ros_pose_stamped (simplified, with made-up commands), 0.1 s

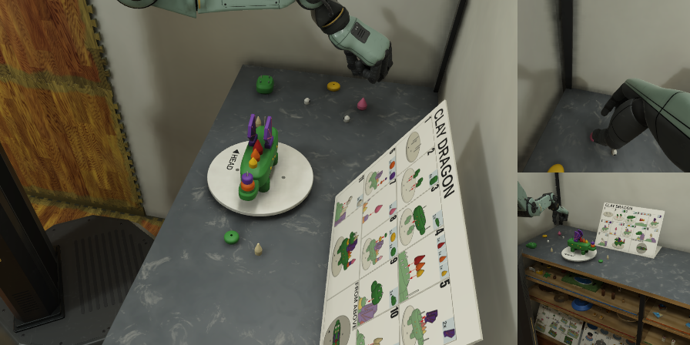R 821 -164 109, 25 22 -94, 65 -76 0, 20, tips 20 29 149, 20 83 150, 8 52 89, -13 49 80. Base. Camera 251 -992 715, 24 68 -69, 94 -34 -1
pose: {position: {x: 0.8206, y: -0.1643, z: 0.1090}, orientation: {x: -0.925, y: -0.339, z: -0.160, w: 0.061}}
gripper: {position: 0.0200}
thumb: {thumb_x: 0.0195, thumb_y: 0.0288, thumb_z: 0.1489}
index: {index_x: 0.0202, index_y: 0.0833, index_z: 0.1503}
middle: {middle_x: 0.0081, middle_y: 0.0525, middle_z: 0.0892}
ring: {ring_x: -0.0134, ring_y: 0.0486, ring_z: 0.0795}
base: {forward: 0.0000, left: 0.0000, turn_left: 0.000}

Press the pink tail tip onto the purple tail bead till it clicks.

pose: {position: {x: 0.8207, y: -0.1643, z: 0.0898}, orientation: {x: -0.925, y: -0.339, z: -0.160, w: 0.061}}
gripper: {position: 0.0198}
thumb: {thumb_x: 0.0198, thumb_y: 0.0286, thumb_z: 0.1489}
index: {index_x: 0.0200, index_y: 0.0836, index_z: 0.1502}
middle: {middle_x: 0.0076, middle_y: 0.0521, middle_z: 0.0894}
ring: {ring_x: -0.0134, ring_y: 0.0486, ring_z: 0.0796}
